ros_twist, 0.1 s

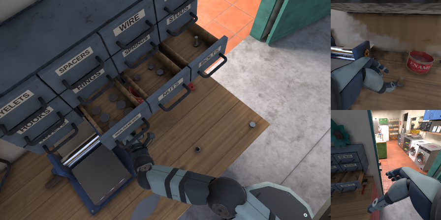R 477 -319 533, 29 70 -65, 88 -47 -11, 81, tips 13 -10 103, 18 89 104, 3 90 105, -11 90 102. L 740 259 74, 39 -66 -64, -86 -51 1, 18, tips 12 -18 104, 13 -60 105, 5 -37 63, -8 -34 56. Camera 390 329 891, 37 -22 -90, -67 -74 -9

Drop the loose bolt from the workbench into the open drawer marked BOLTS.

right_twist: {linear: {x: 0.000, y: 0.000, z: 0.000}, angular: {x: 0.00, y: 0.00, z: 0.00}}
right_gripper: {position: 0.081}
right_thumb: {thumb_x: 0.000, thumb_y: 0.000, thumb_z: 0.000}
right_index: {index_x: 0.000, index_y: 0.000, index_z: 0.000}
right_middle: {middle_x: 0.000, middle_y: 0.000, middle_z: 0.000}
right_ring: {ring_x: 0.000, ring_y: 0.000, ring_z: 0.000}
left_twist: {linear: {x: 0.051, y: -0.062, z: -0.064}, angular: {x: 0.00, y: 0.00, z: -0.14}}
left_gripper: {position: 0.018}
left_thumb: {thumb_x: 0.000, thumb_y: 0.000, thumb_z: 0.000}
left_index: {index_x: 0.000, index_y: 0.000, index_z: 0.000}
left_middle: {middle_x: 0.000, middle_y: 0.000, middle_z: 0.000}
left_ring: {ring_x: 0.000, ring_y: 0.000, ring_z: 0.000}
